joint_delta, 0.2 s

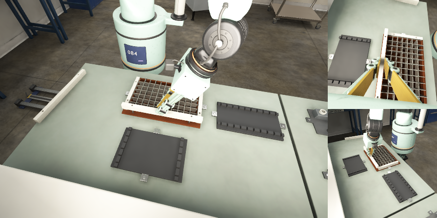R joints -37 41 124 -34 36 -21, 526 237 81, 0 -42 -91, -100 0 0, 15. Torso joints 198. Camera 909 310 581, -60 -10 -79, -20 98 3

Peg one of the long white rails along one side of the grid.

R501499502498499501485
